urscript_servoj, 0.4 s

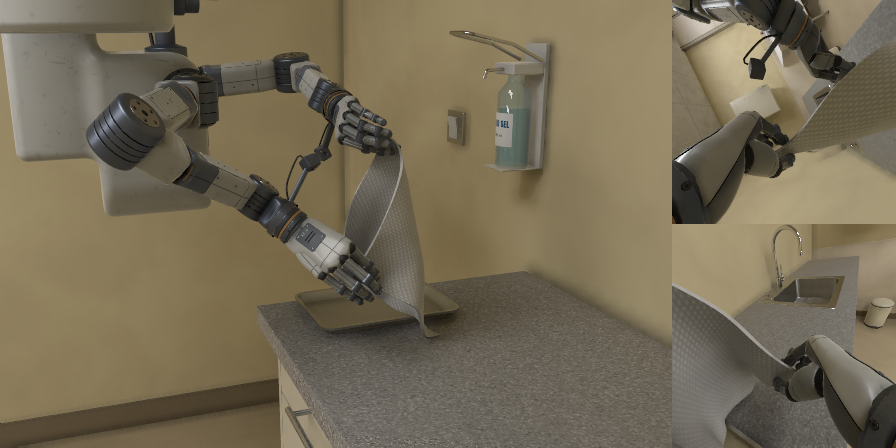R joints 90 120 -139 142 -16 -60 163, 295 -397 143, 70 11 -71, 15 -99 0, 16, tips 18 40 124, 22 57 125, 4 84 125, -12 85 122, -27 87 109. L joints 96 -6 -97 91 31 -10 -14, 365 -327 343, 64 -72 -26, 75 67 1, 13, tips 18 -40 124, 22 -56 124, 4 -80 126, -12 -80 122, -27 -82 109. Torso joints 727. Camera -112 -1451 532, 31 92 -26, 95 -32 -1
servoj([1.5699, 2.0997, -2.4173, 2.4826, -0.2776, -1.0452, 2.8461]) # right
rq_move(213) # right
set_thumb([0.018, 0.040, 0.124]) # right
set_index([0.022, 0.057, 0.125]) # right
set_middle([0.004, 0.084, 0.125]) # right
set_ring([-0.012, 0.085, 0.122]) # right
set_little([-0.027, 0.087, 0.109]) # right
servoj([1.6763, -0.0988, -1.7002, 1.5822, 0.5330, -0.1746, -0.2455]) # left
rq_move(222) # left
set_thumb([0.018, -0.040, 0.124]) # left
set_index([0.022, -0.056, 0.124]) # left
set_middle([0.004, -0.080, 0.126]) # left
set_ring([-0.012, -0.080, 0.122]) # left
set_little([-0.027, -0.082, 0.109]) # left
set_torso([0.727])

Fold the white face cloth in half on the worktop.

servoj([1.6259, 2.1426, -2.4395, 2.4842, -0.2580, -1.0265, 2.7845]) # right
rq_move(253) # right
set_thumb([0.019, 0.047, 0.122]) # right
set_index([0.021, 0.046, 0.120]) # right
set_little([-0.027, 0.086, 0.109]) # right
servoj([1.6812, -0.0985, -1.6997, 1.5838, 0.5359, -0.1751, -0.2439]) # left
rq_move(255) # left
set_thumb([0.019, -0.045, 0.123]) # left
set_index([0.021, -0.047, 0.121]) # left
set_middle([0.004, -0.080, 0.125]) # left
set_torso([0.726])
